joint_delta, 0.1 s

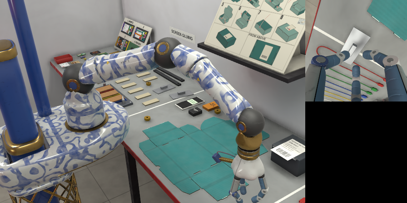R joints 39 68 -41 65 43 60 -85, 359 -522 79, -2 -4 -100, 100 6 -2, 32, tips 0 -24 147, 21 12 147, -20 12 147. Torso joints 558. Base. Camera -193 -1063 808, 39 79 -47, 87 -48 -7

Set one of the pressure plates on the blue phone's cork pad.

R520536509460508491505499t500500500i500501499m500500500 B500500500
